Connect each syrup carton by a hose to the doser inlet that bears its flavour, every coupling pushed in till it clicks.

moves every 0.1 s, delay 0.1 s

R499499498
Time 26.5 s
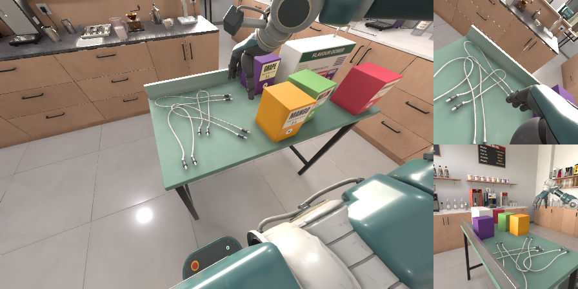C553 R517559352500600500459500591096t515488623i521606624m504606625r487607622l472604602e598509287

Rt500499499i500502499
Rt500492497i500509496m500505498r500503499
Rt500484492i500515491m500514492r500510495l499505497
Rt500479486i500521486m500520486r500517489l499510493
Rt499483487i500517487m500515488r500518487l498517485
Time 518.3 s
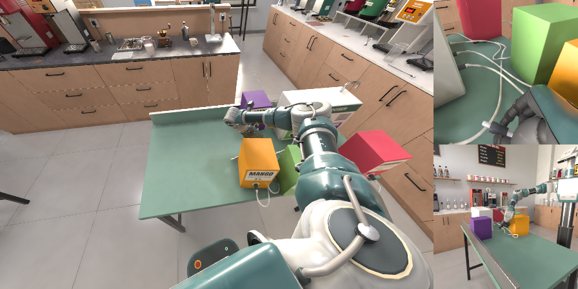C553 R558656383535583543568508427003t517534624i516558625m507545562r490543556l478542551e568574328

R554497495505503505500t499513496i502488496
R555496495507494507500t498511496i501490496
R556495495508488508500t498510497i501491497
R556494495509485509500
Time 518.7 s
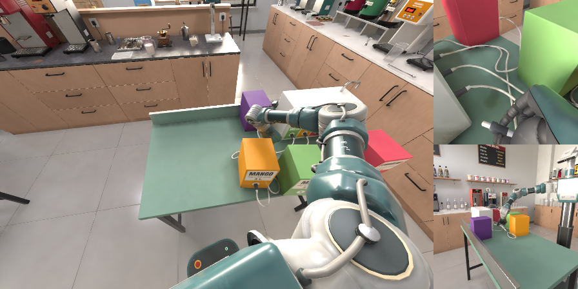C553 R581655381532583546562518424003t516534624i516559625m507545563r490543556l478542551e585570319

R556495496509483510500t501511496i502489496
R556495496508483510500t501514495i502486495
R556496497507483510500t502517494i503483494
R554496497506483511500t501519493i503481492
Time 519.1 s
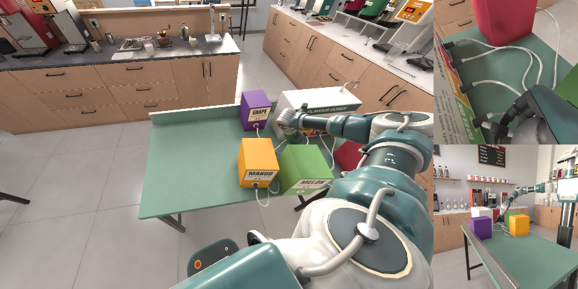C553 R604653381508580560574535443003t515534624i516559625m507545563r490543556l478542551e604563302

R552496497505484511500t502522491i504479490
R544497497504487509500t502525490i504476489
R531497498504491506500i504477489
R517498499502494503500t502522491i504480491
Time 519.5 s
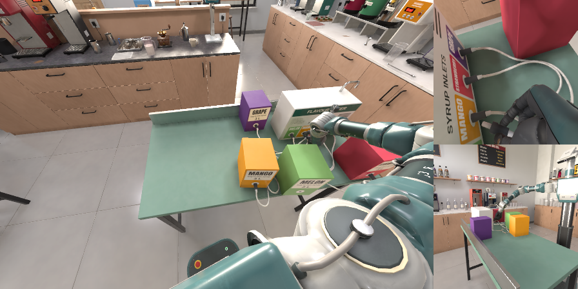C553 R624652381483575564578550463002t516534624i516558624m507545563r490543556l478542551e611559290

R506498499t501519493i502483493
Rt501510497i499491497m500500499l500500499
Rt501509497
hold
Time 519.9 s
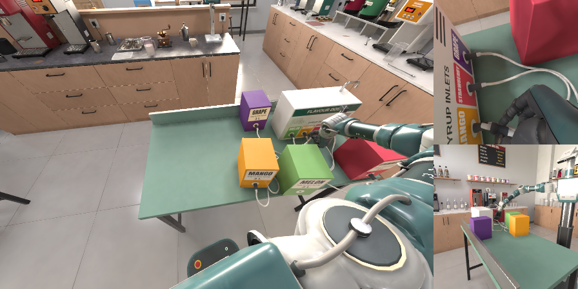C553 R628652381478573565578553468002t515534624i517558625m507545563r490543556l478542551e612558288

hold
hold
R502500495500504498500t501508498i501493498m500500501
R505502492499508496500t501506498i500494498l501500501
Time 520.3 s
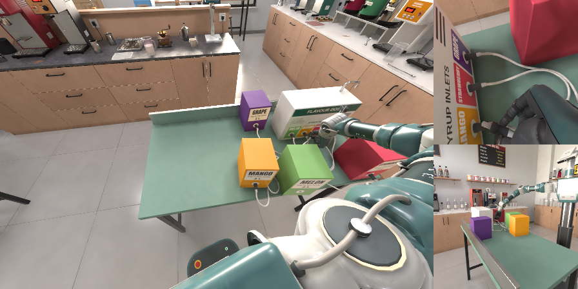C553 R628652381478573565578553467003t515534624i516559625m507545562r490543556l478542550e612558289

R508505488497513493500t501505498i500495498
R511507486496517490500t500505499i500496499
R513508485495520488500t499504499m500500501r500499501
R513508486494520488500i500497499m500499502l500499501
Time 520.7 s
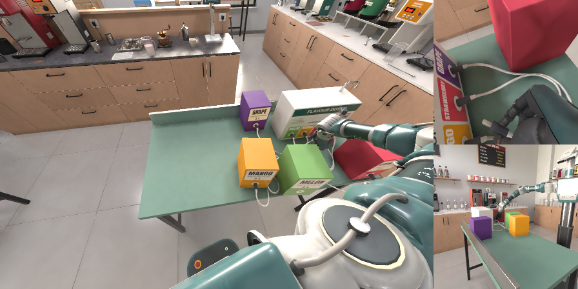C553 R633654377496576564576544453004t516533624i516559625m507545563r490544556l478542551e611559291

R513508486493520489500r500499502
R514509486493519490500t499503499l501499502
R512512488492518491500m499500501e479516529
R509515491490516491500m499500502
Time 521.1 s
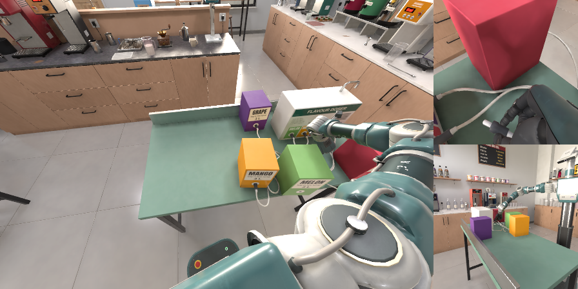C553 R640658372525580554565528429004t516533624i516560625m507544565r490542558l478541552e607564298

R505518496489514491500t499505499i501496499
R502522496489511492500t499504499m500500501
R500519497492508495500r500499501
R500514497495505497500
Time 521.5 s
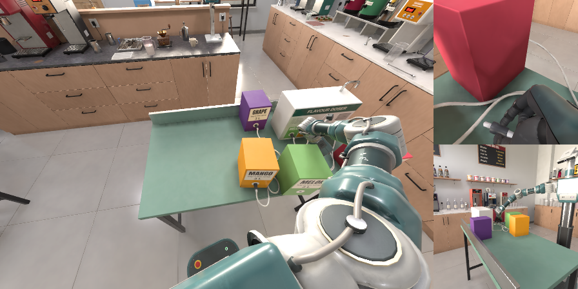C553 R644665369545582535551509415004t516533624i516560625m506544566r490542558l479541553e594574311

R500508497l500500501
R499505497
hold
hold
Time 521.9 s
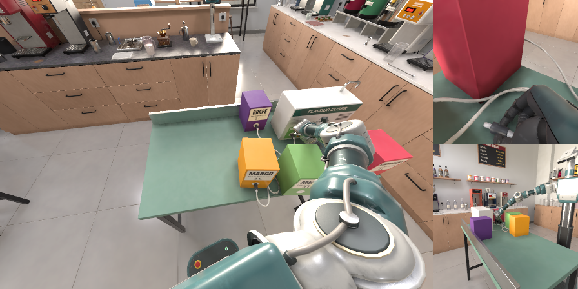C553 R644670368548582530547504412004t516533624i516559625m506544566r490541559l479541554e588581314

Rt499505499i500495499
Rt499506498i500494498r500501499l500500499
Rt500507498i501493498m500500498r500501498l500501498
Rt500508498i502492498m500501498
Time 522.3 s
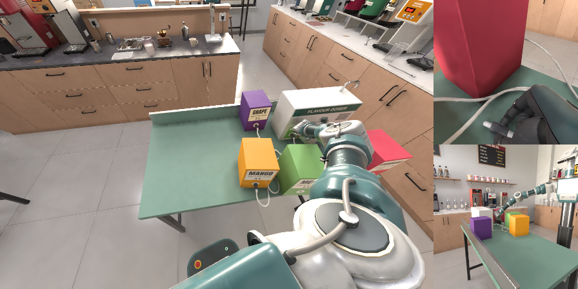C553 R644670369548582530547504412003t516533624i516559625m506544566r490542559l478541554e587581314

Rt500510497i502491497m500501498r500501498l500501498
R499501498i501491497m500501498
R500503498t500511497i501490497
R499503498i501491497r499500499
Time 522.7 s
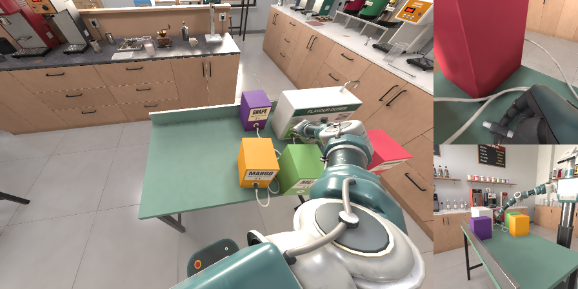C553 R644670369548582530547504412003t516533624i517558625m506545564r490543557l478542551e587581314

hold
hold
R499504499
R499505499
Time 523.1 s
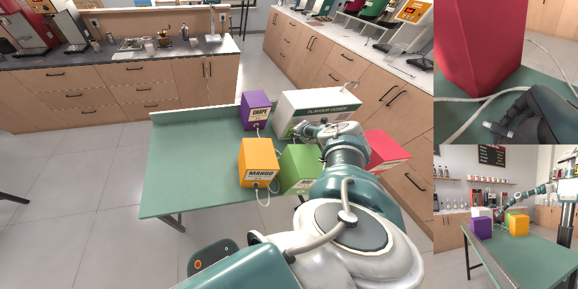C553 R645671369548582530547504412004t516533624i516558625m506545563r489543556l478542551e587582315

hold
R499505499
hold
hold
R499499499499500501500t500515495i502488495
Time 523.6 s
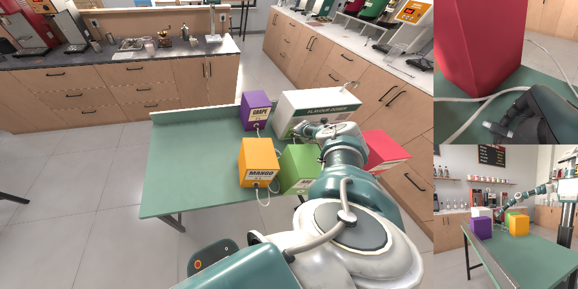C553 R645671369549582530547504412004t516533624i516558625m506545563r489543556l478542551e587583316

R499492499499499502500t500516495i502487495
R500487499t500517495i502486495
R499485498500500500500t500514496i501488496
R498489497t500508498i500493498
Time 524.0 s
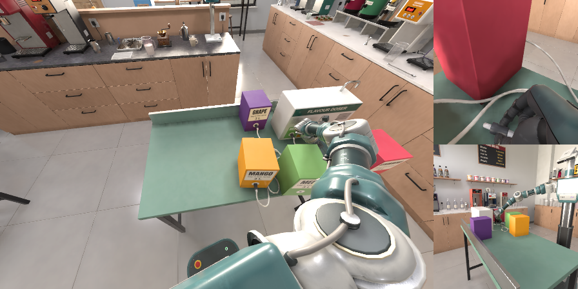C553 R644668368547583529548504412003t515534624i516558625m506545563r489543556l478542551e588579314

R498494497t501506498i501494498
hold
Rm500500501
R499500498t500507498
